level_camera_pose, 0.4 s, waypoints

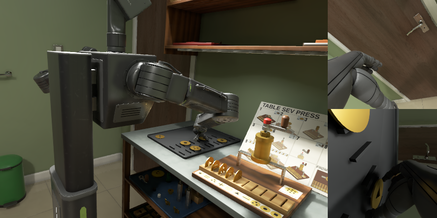R 249 445 1168, 59 71 38, -53 -1 85, 42, tips 13 2 104, 13 76 105, 6 36 62, -8 34 55, -18 33 50. L -337 148 1403, 16 94 30, -44 34 -83, 81, tips 13 10 103, 18 -89 104, 3 -90 105, -11 -90 102, -24 -88 86. Base. Camera 1304, 1 24 97, 100 -6 0
R562611542559571538447499585042t500500500i500500500m500500500r500500500l500500500 L416537601516594530456534417081t500500500i500500500m500500500r500500500l500500500 B500500500

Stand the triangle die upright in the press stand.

R562612542560571538447499585036t500505500i500495500r500500499
